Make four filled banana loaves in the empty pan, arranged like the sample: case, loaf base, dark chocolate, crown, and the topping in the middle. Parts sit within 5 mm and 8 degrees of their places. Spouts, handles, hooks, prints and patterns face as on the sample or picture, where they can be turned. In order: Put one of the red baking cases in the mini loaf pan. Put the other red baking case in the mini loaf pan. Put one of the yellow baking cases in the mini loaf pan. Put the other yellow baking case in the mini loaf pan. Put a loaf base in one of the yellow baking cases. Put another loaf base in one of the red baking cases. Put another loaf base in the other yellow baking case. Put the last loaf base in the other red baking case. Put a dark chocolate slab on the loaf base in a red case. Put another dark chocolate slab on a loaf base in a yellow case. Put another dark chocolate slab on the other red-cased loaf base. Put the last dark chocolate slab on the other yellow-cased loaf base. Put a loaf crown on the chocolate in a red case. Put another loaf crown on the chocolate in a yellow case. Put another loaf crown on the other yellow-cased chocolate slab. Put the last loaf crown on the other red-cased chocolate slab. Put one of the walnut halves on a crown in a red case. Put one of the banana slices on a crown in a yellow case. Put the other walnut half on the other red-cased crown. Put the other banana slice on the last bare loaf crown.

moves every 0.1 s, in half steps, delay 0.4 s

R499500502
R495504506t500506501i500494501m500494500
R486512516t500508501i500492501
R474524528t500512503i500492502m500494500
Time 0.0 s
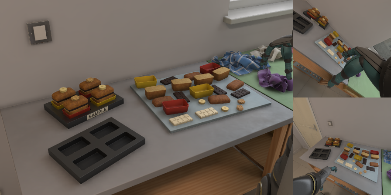C531 R588595449500600500461500592081t513490603i518589604m503590605e567559356

R463536543500502500500t500503500i500498500m500498500
R450548557t500502500i500499500
R438558569500504500500t500514500i500491500m500495500
R427566579500504500500t500499499i500500499m500497500
R423572584500504500500t500506500i500496500m500497500
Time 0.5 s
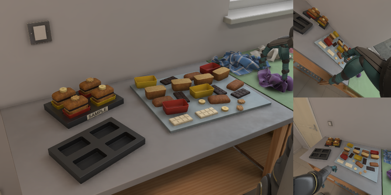C531 R586597451500600500461500592073t513497605i518582606m503584605e567559357

R421574587500504500500t500494499i500503499m500499500
R418574588502506501500
R418574588502506501500i500502500
R418576588502506501500
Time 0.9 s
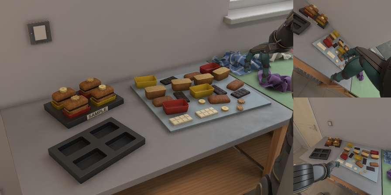C531 R575607462500600500463500593062t513504605i518577606m503580605e568560365

R418576588502506501500
R418576588503506499500
R418574588503506499500
R420574589500506500500
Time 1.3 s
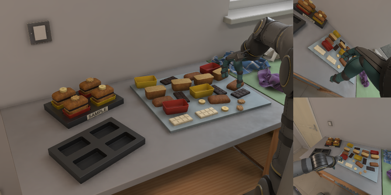C531 R562619476500600499466500594066t513500605i518579605m503580605e567563378

R421576587500506500500
R421578587
R423576584503504499500
R426576581503504499500
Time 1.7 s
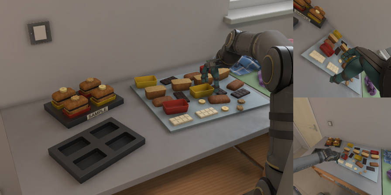C531 R549632491500600500469500595067t513500605i518579605m503580605e563570392

R435570571
R446564561502504501500
R461554544
R476544529
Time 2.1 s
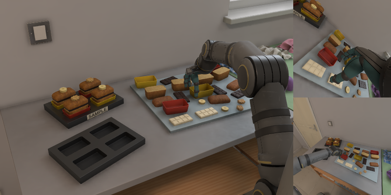C531 R536644505500600499471501596067t513500605i518579605m503580605e556583406

R487530514
R495516506
hold
hold
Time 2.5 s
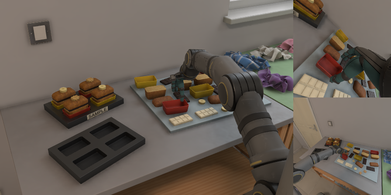C531 R527655514500600499473501596067t513500605i518579605m503580605e552597414

hold
hold
hold
R502498501
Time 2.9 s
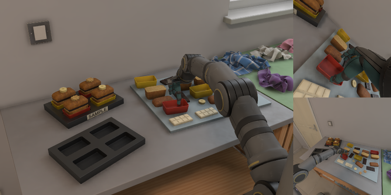C531 R526658515500600500473500596067t513500605i518579605m503580605e551599415

hold
R502498501
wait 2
R501514498
R502528496500498500500
R502538496
R501538498t500503500i500498500m500497500
R501528498t500505500i500496500m500495500
R500518500i500496500m500495500
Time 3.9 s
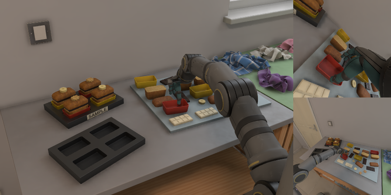C531 R526659515500600500473500596067t513500605i518579605m503580605e552599415

Rt500505500i500496500m500495500
Rt500505500i500496500m500495500
Ri500496500m500495500
Rt500499500i500496500m500498500
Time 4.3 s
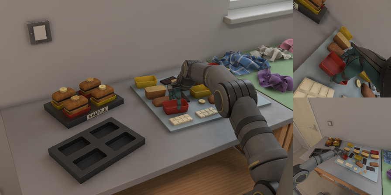C531 R526664515500600500472500596061t513503605i518577605m504576605e552600416

Rt500501500i500500499m500499500
Rt500506500i500498500m500499500
Rt500508500
Ri500497501m500498500
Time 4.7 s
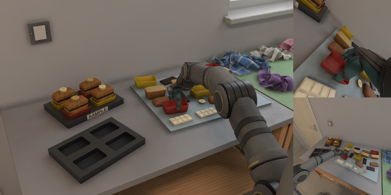C531 R526665515500600500472500596054t513506605i518573605m504572605e552601416

R501492498i500496500
R501478498t500505500m500497499
R494460493
R484446482500498500500
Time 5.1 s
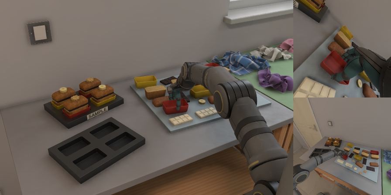C531 R526665515500600500472500596053t513507605i518573605m504573605e552601416

R463446461500494500500
R439458435500490500500
R420472415500486500500
R408482403500484500500
